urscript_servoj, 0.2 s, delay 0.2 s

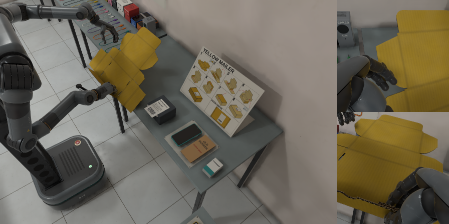R joints -26 14 -35 114 -18 -25 45, 429 -56 23, 30 42 -86, 95 0 33, 4, tips 16 37 123, 24 57 123, 6 58 123, -14 58 121. L joints 27 62 -35 106 77 -50 53, 587 186 163, -20 -65 -74, -96 -2 27, 59, tips 17 -9 124, 27 -84 125, 6 -85 124, -16 -85 121. Torso joints 717. Base. Camera 138 -1083 1125, 35 50 -79, 83 -56 1
servoj([-0.4624, 0.2451, -0.6123, 1.9844, -0.3195, -0.4312, 0.7887]) # right
rq_move(244) # right
set_thumb([0.016, 0.037, 0.123]) # right
set_index([0.024, 0.057, 0.123]) # right
set_middle([0.006, 0.058, 0.123]) # right
set_ring([-0.014, 0.058, 0.121]) # right
servoj([0.4687, 1.0894, -0.6049, 1.8499, 1.3444, -0.8749, 0.9305]) # left
rq_move(98) # left
set_thumb([0.017, -0.009, 0.124]) # left
set_index([0.027, -0.084, 0.125]) # left
set_middle([0.006, -0.085, 0.124]) # left
set_ring([-0.016, -0.085, 0.121]) # left
set_torso([0.717])
set_base([0.000, 0.000, 0.0000])

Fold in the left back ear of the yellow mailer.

servoj([-0.4795, 0.2061, -0.5939, 1.9279, -0.3535, -0.3439, 0.7776]) # right
rq_move(255) # right
set_thumb([0.021, 0.062, 0.111]) # right
set_index([0.024, 0.045, 0.118]) # right
set_middle([0.006, 0.052, 0.120]) # right
set_ring([-0.014, 0.056, 0.120]) # right
servoj([0.4748, 1.0154, -0.4741, 1.6202, 1.6952, -0.9456, 0.9345]) # left
rq_move(96) # left
set_thumb([0.017, -0.008, 0.124]) # left
set_index([0.027, -0.085, 0.125]) # left
set_base([0.000, 0.000, -0.0001])
